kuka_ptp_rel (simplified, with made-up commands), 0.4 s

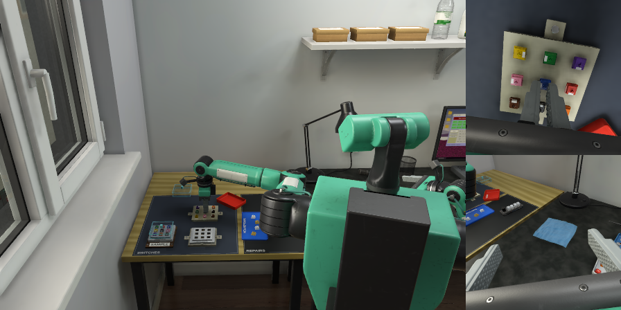R joints 29 34 -19 134 -117 64 -11, 515 -90 245, 51 80 -31, 86 -48 17, 110. L joints 73 2 87 90 107 94 19, 465 656 30, 0 0 -100, 94 34 0, 9. Torso joints 518. Base. Camera -805 72 924, 86 31 -42, 33 -94 -1

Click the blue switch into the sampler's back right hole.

R: PTP_REL {A1 -0.03, A2 0.04, A3 0.05, A4 0.02, A5 0.05, A6 -0.02, A7 -0.01}
L: PTP_REL {A1 0.25, A2 0.27, A3 -0.21, A4 -0.06, A5 -0.23, A6 0.24, A7 -0.14}
L: GRIP(9.4)
